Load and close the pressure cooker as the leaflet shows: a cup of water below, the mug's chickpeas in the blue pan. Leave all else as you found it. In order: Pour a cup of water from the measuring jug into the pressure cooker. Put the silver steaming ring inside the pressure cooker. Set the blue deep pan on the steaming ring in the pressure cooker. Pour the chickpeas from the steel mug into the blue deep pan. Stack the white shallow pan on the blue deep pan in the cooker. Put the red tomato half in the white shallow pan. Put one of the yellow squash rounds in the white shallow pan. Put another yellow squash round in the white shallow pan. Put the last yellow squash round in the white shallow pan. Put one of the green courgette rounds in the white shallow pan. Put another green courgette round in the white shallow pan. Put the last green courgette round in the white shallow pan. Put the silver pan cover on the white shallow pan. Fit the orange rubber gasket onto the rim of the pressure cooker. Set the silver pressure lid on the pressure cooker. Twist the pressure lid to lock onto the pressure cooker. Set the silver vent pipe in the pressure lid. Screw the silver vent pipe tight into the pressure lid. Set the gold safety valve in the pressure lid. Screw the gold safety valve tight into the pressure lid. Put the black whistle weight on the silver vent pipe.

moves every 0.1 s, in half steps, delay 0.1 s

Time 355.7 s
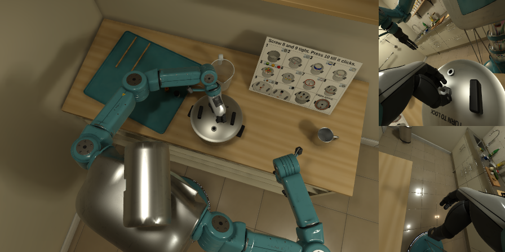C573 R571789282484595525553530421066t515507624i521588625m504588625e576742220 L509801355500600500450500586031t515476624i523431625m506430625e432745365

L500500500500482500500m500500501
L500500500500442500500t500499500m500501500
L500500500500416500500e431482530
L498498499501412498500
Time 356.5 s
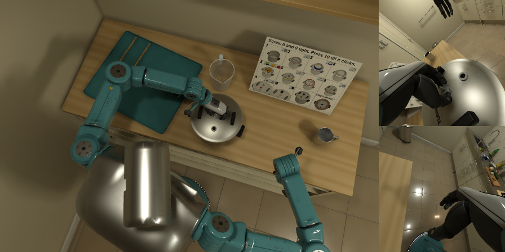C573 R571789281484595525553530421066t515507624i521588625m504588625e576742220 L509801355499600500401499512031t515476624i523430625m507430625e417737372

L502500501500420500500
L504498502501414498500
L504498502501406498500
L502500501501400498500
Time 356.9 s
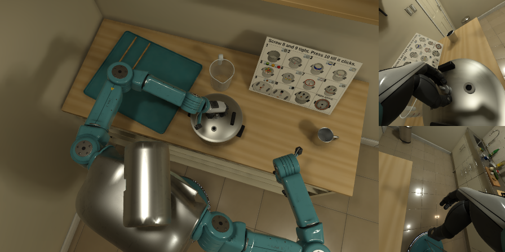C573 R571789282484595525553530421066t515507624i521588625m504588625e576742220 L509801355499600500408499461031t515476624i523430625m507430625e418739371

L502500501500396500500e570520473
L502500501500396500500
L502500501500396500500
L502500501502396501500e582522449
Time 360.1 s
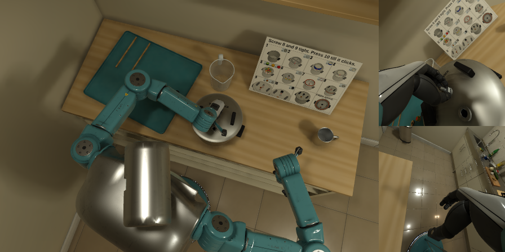C573 R571789282484595525553530421066t515507624i521588625m504588625e576742220 L510801356500600501451500413015t515468624i524439625m506439625e434742365

L499500497497602501500
L497502497497602501500e437478522
L497502497497600501500
L497502497497590501500e480464507
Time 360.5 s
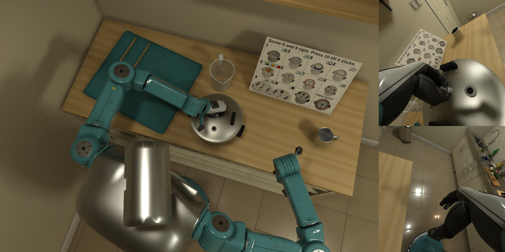C573 R571789282484595525553530421066t515507624i521588625m504588625e576742220 L510801356499600501405499469015t515468624i524439625m506438625e420737371

L496502498498578499500
L497500501498570499500
L499500502499570502500i499507498m500510496
L500500500499572502500e517566490
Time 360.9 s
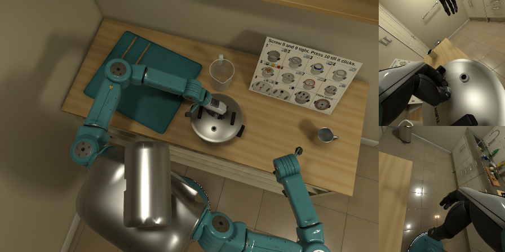C573 R571789281484595525553530421066t515507624i521588625m504588625e576742220 L510801355500600501403500525014t516467624i524440625m506438625e418733371

L497500501497576501500
L497500501498586499500
L498500499500594500500
L498500499500566500500
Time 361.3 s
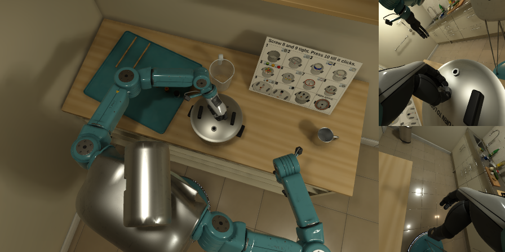C573 R571789282484595525553530421066t515507624i521588625m504588625e576742220 L510801356500600500433500574013t516468624i524441625m506439625e424744368

L498500499500528500500
hold
Lt499491498i499503499m500506498
Lt499492498m500505498
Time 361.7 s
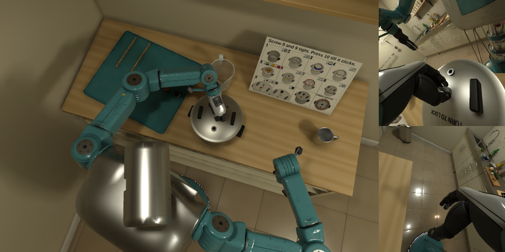C573 R571789282484595525553530421066t515507624i521588625m504588625e576742220 L509801356500600499451501587013t516468624i524441625m506439625e432746365

L500500500t500497499i500501499m500502499
Lt501500500i500499500m500499500
Lt500501500i500499500m500499500
Lt500501500i500498500m500498500
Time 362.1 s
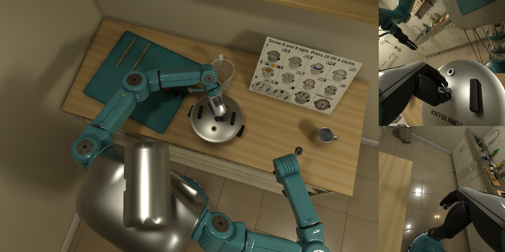C573 R571789282484595525553530421066t515507624i521588625m504588625e576742220 L509801355500600500450500587016t516470624i524440625m507438626e432746365

Lt500502500i500498500m500498500
Lt500505500i500494500m500494500
Lt500507500i500492500m500494500
Lt500504500
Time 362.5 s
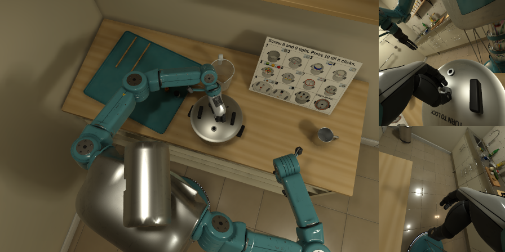C573 R571789282484595525553530421066t515507624i521588625m504588625e576742220 L509801356500600500450500587026t516474624i524435625m507432626e432746365

hold
L500500500500494500500i500498500
L500500500502462501500t499500500
L500500500502424501500e436486530
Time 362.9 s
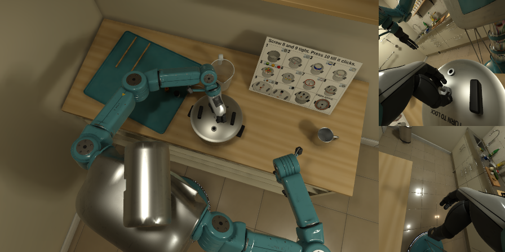C573 R571789282484595525553530421066t515507624i521588625m504588625e576742220 L510801356499600501441499581031t516476624i524430625m507430626e429746366

L500498500500410500500
L498498499499414497500
L501500498499418497500e468456515
L502500496498422499500e484464508
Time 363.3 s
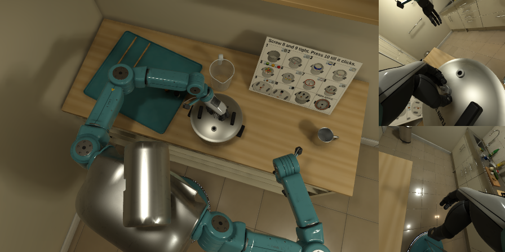C573 R571789282484595525553530421066t515507624i521588625m504588625e576742220 L509801356499600501407499538031t515476624i524430625m507430626e419741370

L502500496498426499500
L500500500500422500500
L501498503500414500500
L504498502501408498500
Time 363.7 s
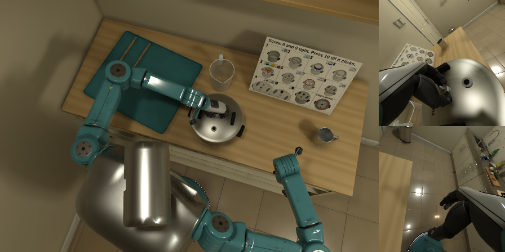C573 R571789282484595525553530421066t515507624i521588625m504588625e576742220 L509802355498600500403498474031t515476624i524430625m507430626e418737371

L504498500501402498500
L504500502501398498500
L502500501500396500500e577522467
L502500501500396500500
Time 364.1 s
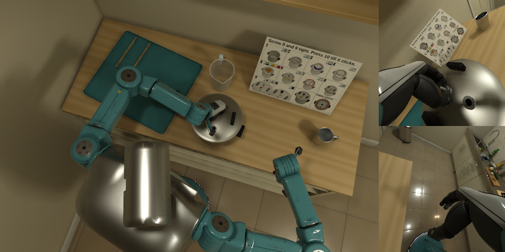C573 R571789282484595525553530421066t515507624i521588625m504588625e576742220 L510801355500600500437500423031t515476624i524430625m507430626e426742368

L502502501502396501500
L500502500502396501500e579520446
L498502499499396502500
L498500499499412502500e562506450
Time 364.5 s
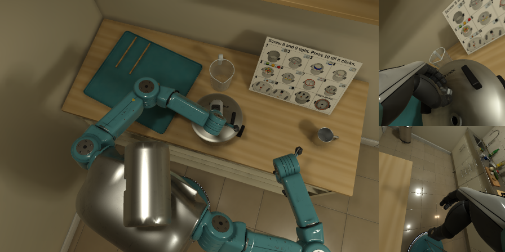C573 R571789282484595525553530421066t515507624i521588625m504588625e576742220 L510801356500600500507500400031t515476624i524430625m507430626e442747359

L499502497499450502500
L500500500
hold
hold
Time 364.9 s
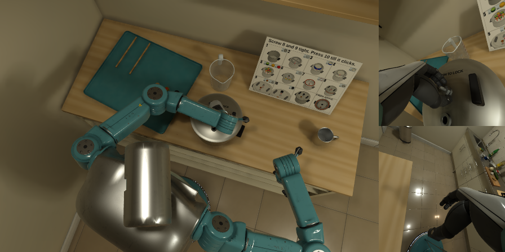C573 R571789282484595525553530421066t515507624i521588625m504588625e576742220 L510801356500600500538500407031t515476624i524430625m507430626e450748352

Lt500496500i500503500m500505499
Li500504500
Lt500496500m500505500
Lt500496500i500504500m500504500
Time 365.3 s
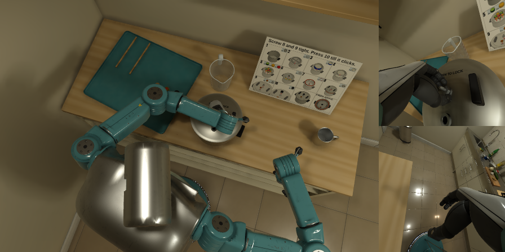C573 R571789282484595525553530421066t515507624i521588625m504588625e576742220 L510801356500600500537500407025t515473624i524433625m507434625e450747352

Li500504500m500504500
Lt500496500i500504500m500505500
Lt500499500i500504500m500502500
Lt500501500i500504500m500499500
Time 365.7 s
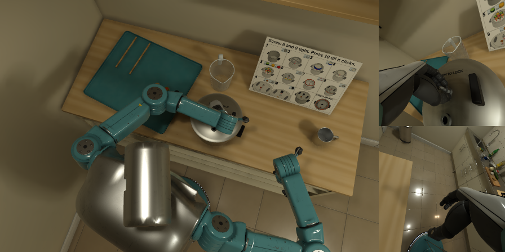C573 R571789282484595525553530421066t515507624i521588625m504588625e576742220 L510801356500600500537500407018t515470624i524437625m507438626e450747352

Lt500499499i500499500m500502499
Lt501492498i499502499m499505498
Lt501487497i499504499m499507498
Li499505499
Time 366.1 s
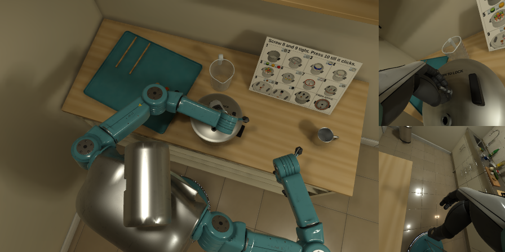C573 R571789282484595525553530421066t515507624i521588625m504588625e576742220 L510801356500600500537500407017t515470624i524438625m506438625e450747352

hold
Li499505498m500507497
L500500500500516500500
L500500500500554500500
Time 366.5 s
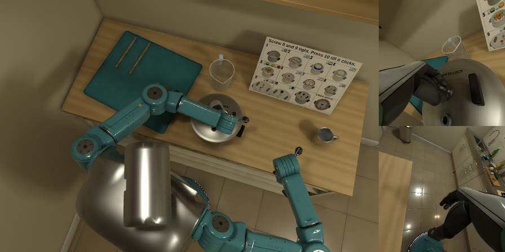C573 R571789282484595525553530421066t515507624i521588625m504588625e576742220 L510801356500600500536500407015t515469624i523439625m506439625e450747352

L500500500500586500500
L500500500500600500500t500488497e432472554
L500500500500602500500t500487496m500507497
L500500500500602500500t500485495i499506498m500508497
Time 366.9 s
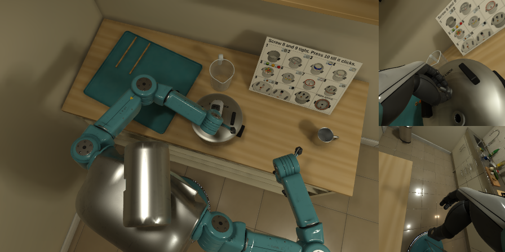C573 R571789282484595525553530421066t515507624i521588625m504588625e576742220 L510801356499600500476500403015t515469624i523439625m506439625e440744361

L498500499498602499500t501484495e420478541
L498500499498604499500
L498500499498602499500t500485495m499509496
L499500497497600501500e452474517
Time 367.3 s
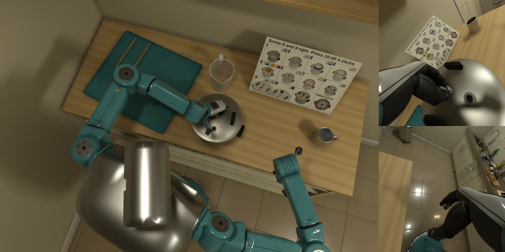C573 R571789282484595525553530421066t515507624i521588625m504588625e576742220 L510801355499600500416500446014t516468624i523439625m507439625e424739369

L499502497497596501500e479460509
L500500500498584499500
L500500500498572499500
L500500500500570500500
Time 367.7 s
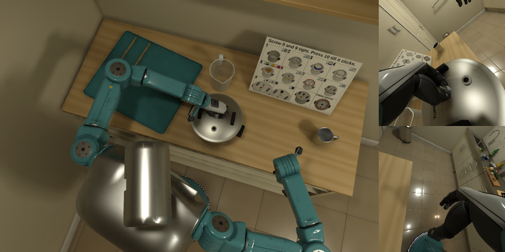C573 R571789282484595525553530421066t515507624i521588625m504588625e576742220 L509801356499600500400499508014t515468624i523439625m506439625e418733372

L500500500500574500500e512552492
L500500500500576500500e523566486
L500500500500582500500
L500500500500594500500
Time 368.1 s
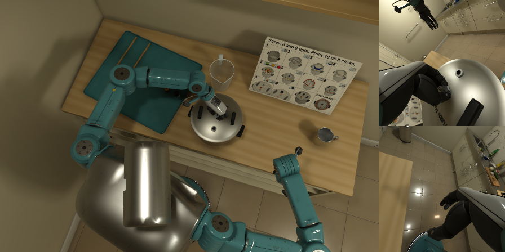C573 R571789282484595525553530421066t515507624i521588625m504588625e576742220 L509802356499600500418500557014t515468624i523439625m506439625e420742370

L501500498500580500500
L499500497501542498500
hold
hold
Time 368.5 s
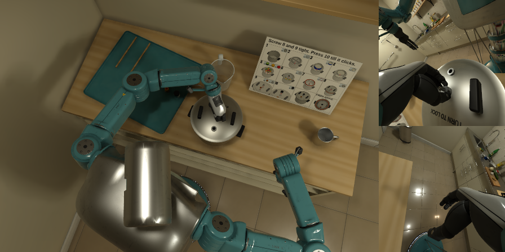C573 R571789282484595525553530421066t515507624i521588625m504588625e576742220 L510802356500600499450501587014t515468624i523440625m506439625e432746365

hold
Lt500492498i500503499m500504498
Lt500499500i500499500m500500501
Lt500501500m500499500
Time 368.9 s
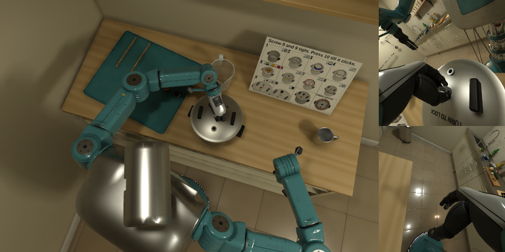C573 R571789282484595525553530421066t515507624i521588625m504588625e576742220 L510801356500600500450501587015t515469624i523440625m506439625e432746365

Lt500501500i500498500m500498500
L499500502t500501499i500497500m500498499
Lt500502499i500497500m500497499
Lt500506500i500494501m500494500
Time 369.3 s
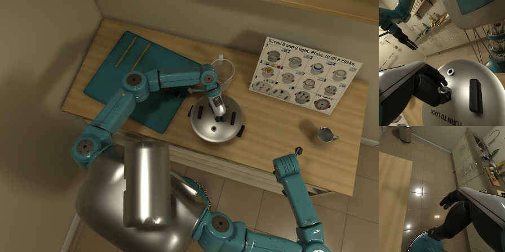C573 R571789282484595525553530421066t515507624i521588625m504588625e576742220 L509801356500600500450500587020t515471624i523437625m506437625e432746365

Lt500505501i500494501
Lm501496501
Lm501498500
L500500500500476500500t501500500
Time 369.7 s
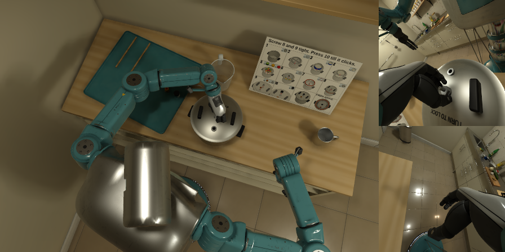C573 R571789282484595525553530421066t515507624i521588625m504588625e576742220 L509801356500600500450500587031t514476625i523431625m506431625e432746365

L500502500500434500500e439490527
L498502499500410500500
L498498499500412500500
L501498498500420500500
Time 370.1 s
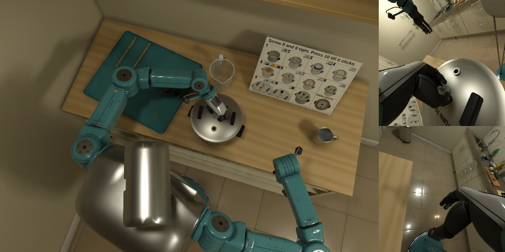C573 R571789282484595525553530421066t515507624i521588625m504588625e576742220 L509802356499600501413499549031t515476624i523431625m507430625e420742370

L503500497498424499500
L502500496498424499500e483498504
L501500498498424499500e488540497
L502500501501414498500e500562489
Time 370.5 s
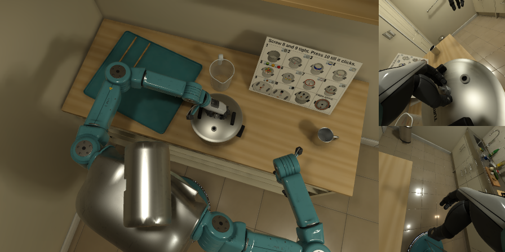C573 R571789281484595525553530421066t515507624i521588625m504588625e576742220 L509802355499600500400499496031t515476624i523431625m507430625e416742371

L503498503501400498500
L504496502501392498500
L504498502503392499500
L502500501502424501500
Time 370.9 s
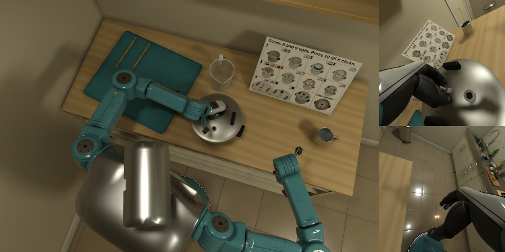C573 R571789282484595525553530421066t515507624i521588625m504588625e576742220 L510801355500600499423499437031t515476624i523431625m507430625e420750368

L500500500502468501500
hold
L499502502500500500500
hold
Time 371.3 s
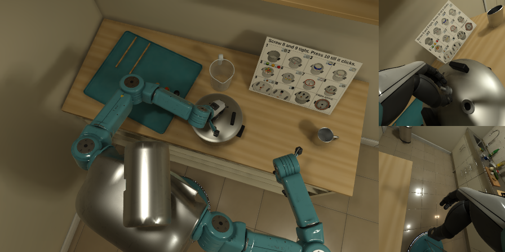C573 R571789282484595525553530421066t515507624i521588625m504588625e576742220 L510801355500600500440500420031t515476624i523431625m507430625e427752365

L500500500t500498500i500502500m500501500
Lt500495500i500505500m500505500
Lt500495500
Lt500495500i500505500m500505500
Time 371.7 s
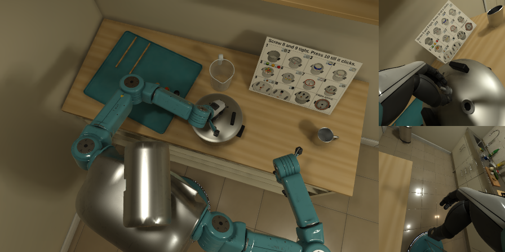C573 R571789282484595525553530421066t515506624i521588625m504588625e576742220 L510801355500600500440500420025t515473624i523434626m507433625e427752365

Lt500495500i500505500m500505500
Lt500496500i500505500m500505500
Lt500501500i500506500m500505500
Lt500493498i500504499m500503499
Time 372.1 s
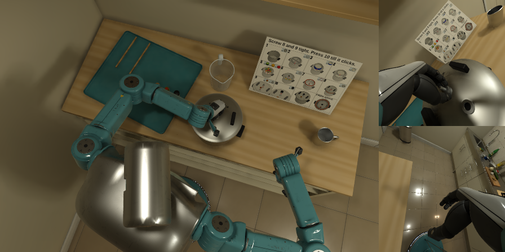C573 R571789282484595525553530421066t515507624i521588625m504588625e576742220 L510801356500600500440500420018t515471625i524439626m507438626e427752365

Lt501483495i499507497m499506497
Lt502474490i498511495m499509495
Lt502475490m499510495
L500500500t502475491i498512496m500511495
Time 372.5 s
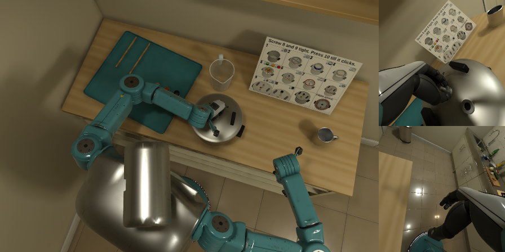C573 R571789281484595525553530421066t515507624i521588625m504588625e576742220 L510801355500600500440500420014t516468624i524440625m506439625e427752365

Lt502476491
Lt502478492
L500500500500502500500t501483495i498508497m499508497
L500500500500520500500e487488510
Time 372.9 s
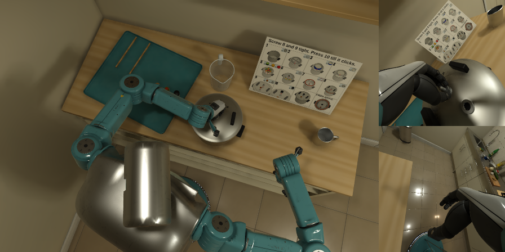C573 R571789282484595525553530421066t515507624i521588625m504588625e576742220 L510801355500600500440500420014t516468624i524440625m507439625e427752365

L500500500500544500500
L500500500500552500500
L499500502500546500500
L500500500500540500500
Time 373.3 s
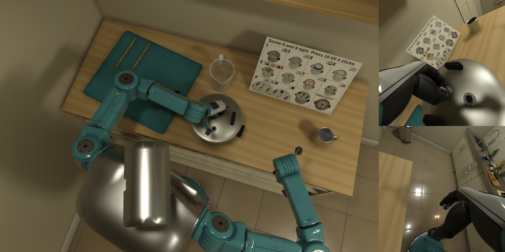C573 R571789282484595525553530421066t515507624i521588625m504588625e576742220 L510801355500600500420500441014t516468624i524440625m506439625e422750368

L500500500500540500500
L500500500500540500500
L500500500500540500500i499509497
L500500500500540500500t500482494
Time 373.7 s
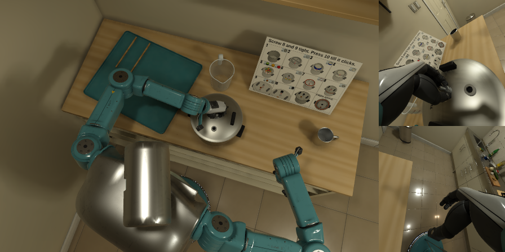C573 R571789282484595525553530421066t515507624i521588625m504588625e576742220 L510801355500600500406500466014t517468625i524439625m506439625e417749370

L500500500500540500500t499480492i498511496m500508496e491484505
L500500500498540499500t499477492i498512496m500509496
L501500498500540500500t499476490i498513495m500510495
L501500498500540500500t499476491
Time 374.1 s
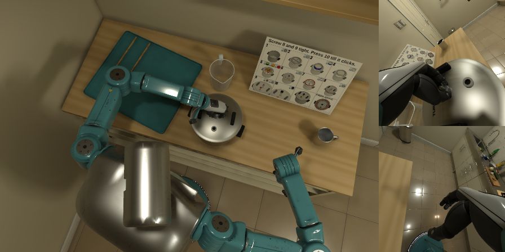C573 R571789282484595525553530421066t515507624i521588625m504588625e576742220 L510801356500600500400500494014t517468624i524439625m505440625e415746371

L499500497500540500500i497514495
L500500496500540500500m500509496
L500500496499542502500
L498500495499542502500
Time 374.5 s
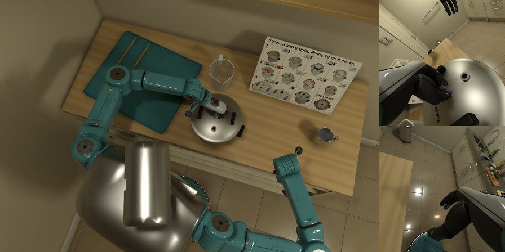C573 R571789282484595525553530421066t515507624i521588625m504588625e576742220 L510802356500600500403500523013t518467624i523438626m505441624e415745371

L498500495500540500500t497477491i498516495
L498500495500532500500
L498500495499524502500
L497500492499518502500
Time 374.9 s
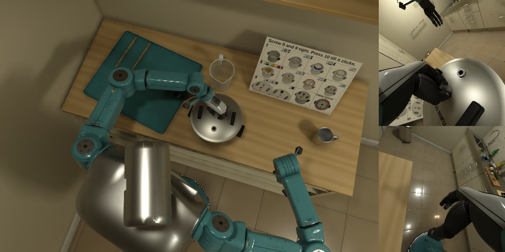C573 R571789282484595525553530421066t515507624i521588625m504588625e576742220 L510801356501600500412501547012t518467624i524437626m505442624e419747369

L497500492501516503500t496477491i498517494m501506497
L498500499500498500500
hold
Lt494477491m500505497
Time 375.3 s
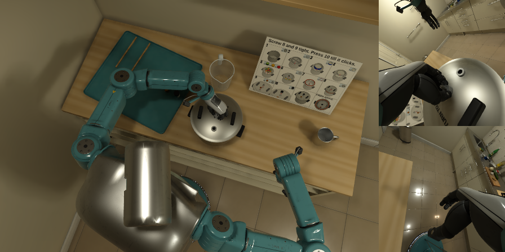C573 R571789282484595525553530421066t515507624i521588625m504588625e576742220 L510801357501600500412501548012t518467624i525437626m506442624e419748369

L499500497
hold
Lt495482493i497514495m500504498
L498500495501502503500t498493498i499505498m500502499
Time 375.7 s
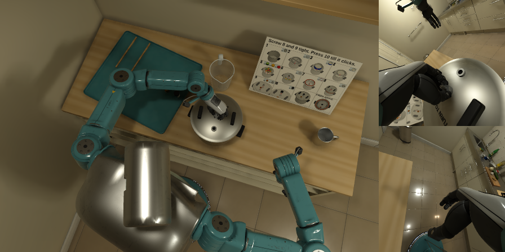C573 R571789282484595525553530421066t515507624i521588625m504588625e576742220 L510801357501600500412501548012t518467624i525437626m506442624e419748369

L498500490501498503500t500501500i500499500m500499500
L496500490501472503500t500501500i500499500
L495500491499440502500t500501500i500498500m500498500
L497500492500424500500t501502500i500497500m500497500
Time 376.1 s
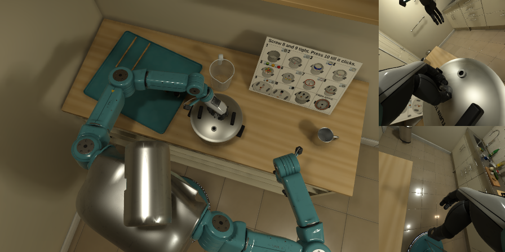C573 R571789282484595525553530421066t515507624i521588625m504588625e576742220 L510801356499600501406499535016t517469624i525436626m505441624e418747370

L499500493500424500500t501505500i500495500m501495500
L502498496499448497500t499508500i500494500m501491500
Lt498506500i499496499m502491500
L499500502500494500500t498503500i499499499
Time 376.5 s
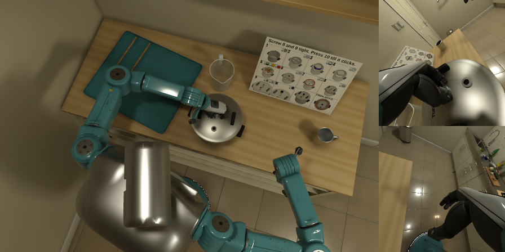C573 R571789281484595525553530421066t515507624i521588625m504588625e576742220 L510801355500600500400500492031t517476624i525430626m506431625e415745371

Lt498500500m500499501
L500500500
Lt499497500i500502500
Lt500495500i500504500m500506500
